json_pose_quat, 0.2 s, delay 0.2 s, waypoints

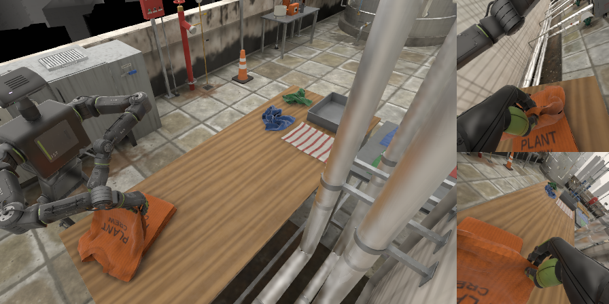R 578 -82 214, -1 -7 -100, 26 96 -7, 3, tips 19 40 124, 25 57 126, 4 58 126, -13 52 122, -28 52 109. L 369 -81 215, 1 -7 -100, -23 97 -7, 3, tips 15 -44 122, 21 -61 125, 4 -63 125, -12 -59 122, -27 -57 109. Base. Camera 1216 -457 1113, -33 65 -68, 91 42 -4
{"right": {"position": [0.578, -0.082, 0.214], "rotation": [0.003, -0.130, -0.991, 0.034], "gripper": 0.003, "thumb": [0.019, 0.040, 0.124], "index": [0.025, 0.057, 0.126], "middle": [0.004, 0.058, 0.126], "ring": [-0.013, 0.052, 0.122], "little": [-0.028, 0.052, 0.109]}, "left": {"position": [0.369, -0.081, 0.215], "rotation": [0.000, -0.114, 0.993, -0.038], "gripper": 0.003, "thumb": [0.015, -0.044, 0.122], "index": [0.021, -0.061, 0.125], "middle": [0.004, -0.063, 0.125], "ring": [-0.012, -0.059, 0.122], "little": [-0.027, -0.057, 0.109]}, "base": [0.000, 0.000, 0.000]}

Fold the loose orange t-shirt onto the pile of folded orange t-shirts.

{"right": {"position": [0.578, -0.045, 0.189], "rotation": [0.002, -0.130, -0.991, 0.034], "gripper": 0.000, "thumb": [0.019, 0.068, 0.110], "index": [0.020, 0.039, 0.118], "middle": [0.005, 0.049, 0.121], "ring": [-0.013, 0.051, 0.122], "little": [-0.028, 0.053, 0.109]}, "left": {"position": [0.368, -0.045, 0.189], "rotation": [0.000, -0.107, 0.993, -0.039], "gripper": 0.000, "thumb": [0.018, -0.065, 0.111], "index": [0.020, -0.044, 0.119], "middle": [0.004, -0.053, 0.121], "ring": [-0.012, -0.056, 0.121], "little": [-0.027, -0.058, 0.109]}, "base": [0.000, -0.001, 0.000]}
